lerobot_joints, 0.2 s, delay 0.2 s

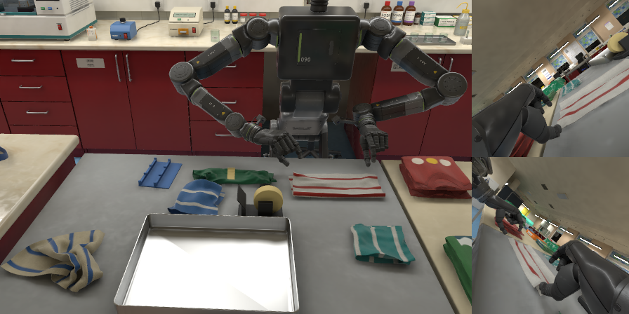R joints 43 59 -70 107 9 10 47, 457 -106 858, 39 58 -72, 40 60 70, 28, tips 15 17 124, 15 77 125, 6 44 74, -10 41 65, -22 39 60. L joints 57 47 -106 126 -39 -88 106, 441 150 848, 71 1 -71, -71 0 -71, 27, tips 15 -17 124, 15 -76 126, 7 -44 74, -10 -40 66, -22 -39 59. Torso joints 277. Base. Camera 1577 -237 1520, -86 -4 -51, -4 100 0
{"right_j1.pos": 42.5, "right_j2.pos": 58.8, "right_j3.pos": -70.3, "right_j4.pos": 107.5, "right_j5.pos": 9.4, "right_j6.pos": 10.1, "right_j7.pos": 47.3, "right_grip.pos": 29, "right_thumb_x.pos": 14.7, "right_thumb_y.pos": 17.1, "right_thumb_z.pos": 124.2, "right_index_x.pos": 14.9, "right_index_y.pos": 76.6, "right_index_z.pos": 125.3, "right_middle_x.pos": 6.3, "right_middle_y.pos": 43.7, "right_middle_z.pos": 74.0, "right_ring_x.pos": -9.8, "right_ring_y.pos": 40.7, "right_ring_z.pos": 65.5, "right_little_x.pos": -21.6, "right_little_y.pos": 39.1, "right_little_z.pos": 59.9, "left_j1.pos": 57.3, "left_j2.pos": 46.9, "left_j3.pos": -106.4, "left_j4.pos": 125.9, "left_j5.pos": -38.7, "left_j6.pos": -88.1, "left_j7.pos": 106.1, "left_grip.pos": 28, "left_thumb_x.pos": 15.2, "left_thumb_y.pos": -17.5, "left_thumb_z.pos": 124.3, "left_index_x.pos": 15.0, "left_index_y.pos": -76.0, "left_index_z.pos": 125.7, "left_middle_x.pos": 6.6, "left_middle_y.pos": -43.6, "left_middle_z.pos": 73.7, "left_ring_x.pos": -10.0, "left_ring_y.pos": -39.9, "left_ring_z.pos": 65.9, "left_little_x.pos": -21.6, "left_little_y.pos": -39.0, "left_little_z.pos": 59.4, "t1.pos": 277.1, "forward.pos": 0.0, "left.pos": 0.0, "turn_left.pos": 0.0}

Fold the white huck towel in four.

{"right_j1.pos": 64.9, "right_j2.pos": 61.0, "right_j3.pos": -90.1, "right_j4.pos": 110.9, "right_j5.pos": 7.2, "right_j6.pos": 7.2, "right_j7.pos": 58.4, "right_grip.pos": 38, "right_thumb_x.pos": 14.6, "right_thumb_y.pos": 11.6, "right_thumb_z.pos": 124.2, "right_index_x.pos": 14.9, "right_index_y.pos": 81.8, "right_index_z.pos": 125.3, "right_middle_x.pos": 6.3, "right_middle_y.pos": 43.5, "right_middle_z.pos": 73.4, "right_ring_x.pos": -9.8, "right_ring_y.pos": 40.7, "right_ring_z.pos": 65.5, "right_little_x.pos": -21.4, "right_little_y.pos": 39.3, "right_little_z.pos": 59.5, "left_j1.pos": 59.4, "left_j2.pos": 48.6, "left_j3.pos": -106.2, "left_j4.pos": 131.2, "left_j5.pos": -37.0, "left_j6.pos": -90.2, "left_j7.pos": 103.4, "left_grip.pos": 36, "left_thumb_x.pos": 15.0, "left_thumb_y.pos": -12.3, "left_thumb_z.pos": 124.3, "left_index_x.pos": 14.9, "left_index_y.pos": -81.5, "left_index_z.pos": 125.7, "left_middle_x.pos": 6.6, "left_middle_y.pos": -43.5, "left_middle_z.pos": 73.0, "left_ring_x.pos": -10.0, "left_ring_y.pos": -39.9, "left_ring_z.pos": 65.8, "left_little_x.pos": -21.2, "left_little_y.pos": -39.5, "left_little_z.pos": 59.1, "t1.pos": 277.2, "forward.pos": 0.0, "left.pos": -0.2, "turn_left.pos": 0.0}
